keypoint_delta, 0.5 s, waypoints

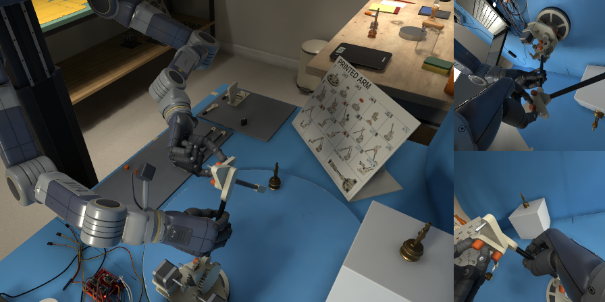R -17 579 473, 46 52 72, 84 2 -55, 1, tips 15 38 124, 21 53 125, 4 54 125, -12 56 121, -27 52 109. L -25 489 534, 81 -2 -59, 50 -52 70, 9, tips 15 -30 124, 16 -61 125, 6 -45 63, -10 -41 56, -22 -42 51. Base. Camera 816, 0 65 76, 100 1 0

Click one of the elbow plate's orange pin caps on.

R500500500504499498496499503t501515495i499493497m500497498r500498499l500498499 L490501507502497502498502496t500501500i499497500m500500502r500500502l501501501 B500500500
